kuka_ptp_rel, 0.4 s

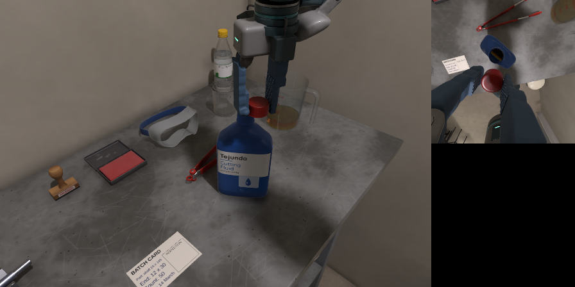R joints 12 34 88 0 58 -161, 619 -122 257, -1 1 -100, -51 -86 0, 38. Torso joints 332. Camera 357 268 548, 55 -54 -63, -72 -70 -3

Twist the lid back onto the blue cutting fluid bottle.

PTP_REL {A1 -0.31, A2 0.19, A3 -0.18, A4 0.00, A5 -0.01, A6 0.31}
GRIP(1.3)
